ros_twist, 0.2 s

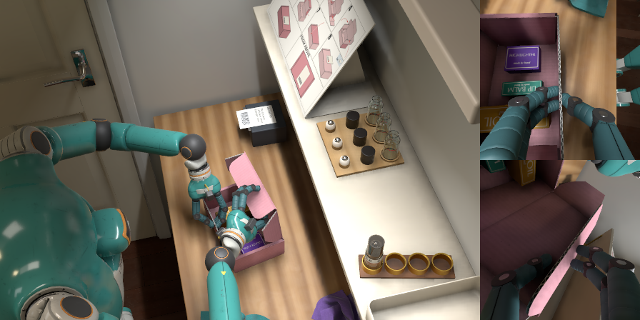R 534 46 191, 70 69 -18, -39 58 71, 31, tips 0 -21 143, 12 32 146, -12 23 145. L 416 106 56, -1 -50 -86, -100 5 -2, 0, tips 0 7 144, 12 -7 146, -12 -6 144. Base. Camera 218 -876 1595, 18 59 -79, 93 -36 -6

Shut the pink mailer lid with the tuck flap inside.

right_twist: {linear: {x: -0.004, y: -0.007, z: -0.050}, angular: {x: -0.26, y: -0.31, z: -0.24}}
right_gripper: {position: 0.013}
right_thumb: {thumb_x: 0.000, thumb_y: -0.006, thumb_z: 0.002}
right_index: {index_x: 0.000, index_y: 0.004, index_z: 0.003}
right_middle: {middle_x: 0.000, middle_y: 0.002, middle_z: 0.000}
left_twist: {linear: {x: 0.000, y: 0.000, z: 0.000}, angular: {x: 0.00, y: 0.00, z: 0.00}}
left_gripper: {position: 0.000}
left_thumb: {thumb_x: 0.000, thumb_y: 0.000, thumb_z: 0.000}
left_index: {index_x: 0.000, index_y: 0.000, index_z: 0.000}
left_middle: {middle_x: 0.000, middle_y: 0.000, middle_z: 0.000}
cmd_vel: {linear: {x: 0.000, y: 0.000}, angular: {z: 0.00}}
